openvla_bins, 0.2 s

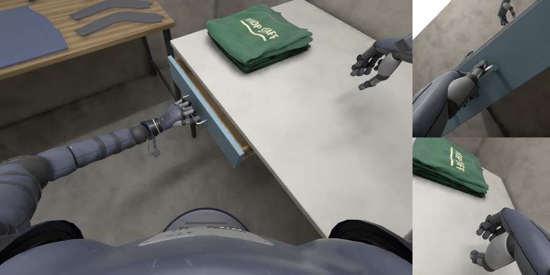R 401 -154 461, 0 42 91, 1 -91 42, 30, tips 15 25 124, 21 69 125, 4 70 125, -12 70 121, -28 72 109. L -47 -77 712, 73 -6 68, -50 63 60, 0, tips 64 -97 79, 22 -62 93, 5 -54 79, -12 -60 93, -31 -67 89. Base. Head 0 60. Camera 1251, 0 -50 -87

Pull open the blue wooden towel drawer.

128 128 128 128 128 128 79 128 128 128 128 128 128 128 128 128 128 128 128 128 128 128 117 133 125 128 128 128 0 128 128 128 128 129 127 128 128 127 128 129 127 128 128 128 128 128 128 128 128
